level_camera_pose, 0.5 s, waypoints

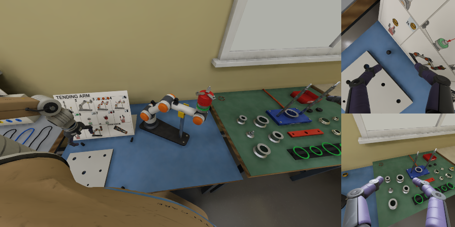R 520 216 249, 21 51 83, 97 0 -24, 66, tips 0 -42 146, 0 41 147. L -514 594 354, -18 97 15, 52 -3 86, 75, tips 0 46 146, 0 -45 147. Base. Head 24 47. Camera 663, 0 73 68, 100 0 0
R630554312521551583597500476066t500500500i500500500 L372648339482597515552497586075t500500500i500500500 B500500500 E500500

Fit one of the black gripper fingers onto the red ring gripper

R630554312521551583597500475066t500499500 L362653336473596511540500592075
